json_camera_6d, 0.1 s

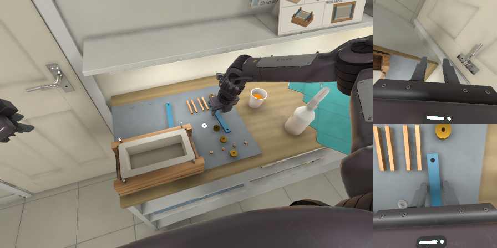R 140 -57 817, -10 38 92, 93 -29 22, 33. L -449 -3 498, -14 13 98, -69 -72 -1, 32. Base. Head -16 54. Camera 659, 0 -59 -81
{"right": {"position": [0.140, -0.057, 0.817], "rotation": [-0.346, -0.881, 0.323, 0.933, -0.288, 0.216], "gripper": 0.033}, "left": {"position": [-0.449, -0.003, 0.498], "rotation": [-0.709, 0.679, -0.190, -0.691, -0.723, -0.006], "gripper": 0.032}, "base": [0.000, 0.000, 0.000], "head": [-0.280, 0.939]}

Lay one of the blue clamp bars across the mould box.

{"right": {"position": [0.140, -0.054, 0.823], "rotation": [-0.345, -0.881, 0.322, 0.933, -0.287, 0.216], "gripper": 0.033}, "left": {"position": [-0.449, -0.003, 0.498], "rotation": [-0.709, 0.679, -0.189, -0.691, -0.723, -0.006], "gripper": 0.032}, "base": [0.000, 0.000, 0.000], "head": [-0.280, 0.939]}
